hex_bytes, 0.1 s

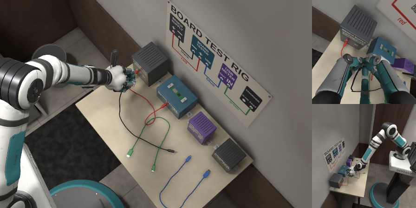R -114 1181 613, 53 76 36, 35 19 -92, 10, tips 0 -13 145, 10 -4 144, 6 9 144, -6 14 145, -13 -8 145. Base. Camera 1369, -1 92 39, 100 1 0

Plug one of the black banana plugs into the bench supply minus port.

84976D8B883F81B7CBF1E8007ED80B81B7FB81181881E80C7E68228197E77F980F800800800
